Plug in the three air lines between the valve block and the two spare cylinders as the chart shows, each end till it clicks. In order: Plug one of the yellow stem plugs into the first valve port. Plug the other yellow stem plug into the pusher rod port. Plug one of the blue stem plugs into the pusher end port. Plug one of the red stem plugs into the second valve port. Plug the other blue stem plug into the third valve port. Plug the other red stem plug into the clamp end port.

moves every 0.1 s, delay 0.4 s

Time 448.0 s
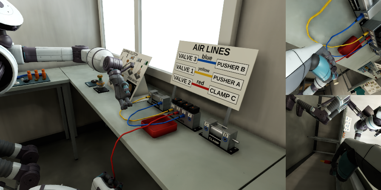C521 R472652404535539585411484543000t524546634i528565636m509554592e380585333 L485576446533497406499400503025t521465653i530419655m506419655e391549583

R499491494494499500500m500500496
R498482489487498500500m500500496
R497471485480497501500m500500496e492468486
R496464481475497501500m500500496e485478488
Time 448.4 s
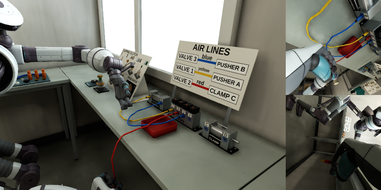C521 R472652404534539585411483543000t524546634i528565636m509554587e380585333 L485576446533497406499400503025t521465653i530419655m506419655e391549583

R496459477472497501500m500501497e487476489
R496457476470497501500e494473491
R498458477469495501500m500502499
R501458478469493500500
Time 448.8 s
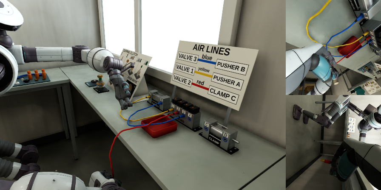C521 R471644398532556576410493543000t524546634i528565636m509554582e379575329 L485576446533497406499400503025t521465653i530419655m506419655e391549583

R507460481471489498500m500501499
R511462483473485496500
R517466486476481494500
R522470489479478493500
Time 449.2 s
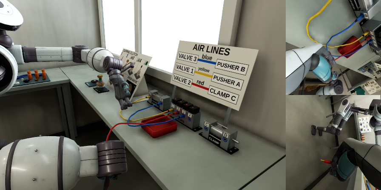C521 R470627387529583547408511537000t524546634i528565636m509555579e375566325 L485576446533497406499400503025t521465653i530419655m506419655e391549583

R525473492482475493500
R527475493483474493500
R527476493484473493500
R527476493485473492500
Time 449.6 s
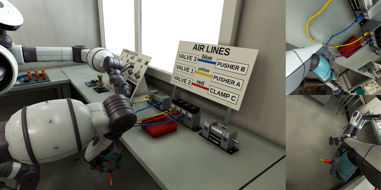C521 R475613379530593522405529508000t524546634i528565636m509556578e383557326 L485576446533497406499400503025t521465653i530419655m506419655e391549583

R527477494485474492500 L501500497
R528478495485474492500 L503499494
R530480498487472492500 L506499490
R533482502489471492500 L508500488
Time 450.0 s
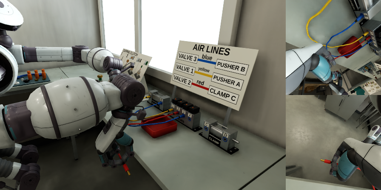C521 R487602376534593512414536465000t524546634i528565636m509556578e393550330 L485576446533497406499400503025t521465653i530419655m506419655e391549583

R537486508492471492500 L509500484e507496484
R540491514495470492500 L511499482
R543495520498469493500 L513498480
R546499524501469493500 L514500478500499500500
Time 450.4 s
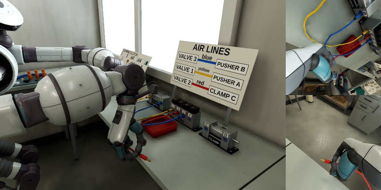C521 R498594375540591510435535432000t524546634i528565636m509556578e398547333 L486576444533497406499400503025t521465653i530419655m506419655e392549581

R548501528503469494500 L514499477
R548502529504469495500 L514499477
R548502530504469495500 L513499479
R549502529504470495500 L511499482
